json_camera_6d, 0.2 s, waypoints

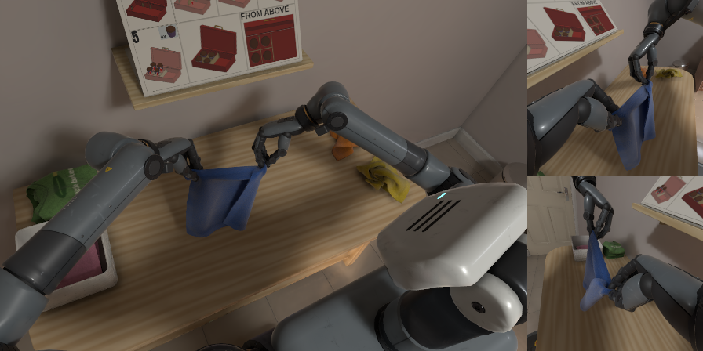R 8 -34 887, -24 84 49, -95 -31 7, 0, tips 18 45 121, 25 59 124, 6 57 124, -13 53 121. L -156 -3 805, 32 60 73, -28 80 -53, 0, tips 15 -42 124, 24 -53 126, 6 -52 125, -13 -47 121. Base. Camera 1757, 10 -58 -81
{"right": {"position": [0.008, -0.034, 0.887], "rotation": [-0.209, 0.452, -0.867, -0.948, -0.311, 0.067], "gripper": 0.000, "thumb": [0.018, 0.045, 0.121], "index": [0.025, 0.059, 0.124], "middle": [0.006, 0.057, 0.124], "ring": [-0.013, 0.053, 0.121]}, "left": {"position": [-0.156, -0.003, 0.805], "rotation": [0.903, 0.034, -0.428, -0.283, 0.796, -0.535], "gripper": 0.000, "thumb": [0.015, -0.042, 0.124], "index": [0.024, -0.053, 0.126], "middle": [0.006, -0.052, 0.125], "ring": [-0.013, -0.047, 0.121]}, "base": [0.000, 0.000, 0.000]}

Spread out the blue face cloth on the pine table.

{"right": {"position": [0.008, -0.028, 0.899], "rotation": [-0.246, 0.397, -0.884, -0.932, -0.346, 0.105], "gripper": 0.000, "thumb": [0.021, 0.071, 0.106], "index": [0.023, 0.038, 0.115], "middle": [0.006, 0.048, 0.119], "ring": [-0.013, 0.053, 0.121]}, "left": {"position": [-0.157, -0.008, 0.793], "rotation": [0.921, 0.077, -0.382, -0.286, 0.799, -0.529], "gripper": 0.000, "thumb": [0.022, -0.080, 0.103], "index": [0.022, -0.028, 0.114], "middle": [0.006, -0.040, 0.119], "ring": [-0.013, -0.047, 0.121]}, "base": [0.000, 0.000, 0.000]}
